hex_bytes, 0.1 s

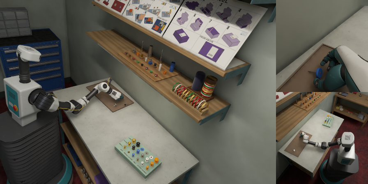R -22 1156 1564, 33 76 55, 86 0 -51, 23, tips 15 21 124, 15 73 126, 6 43 74, -10 40 66, -21 39 59. Base. Camera 1189, 7 57 82, 99 -13 0

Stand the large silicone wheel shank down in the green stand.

7F37FF812800800800C3E800800800800800800800800800800800800800800800800800800
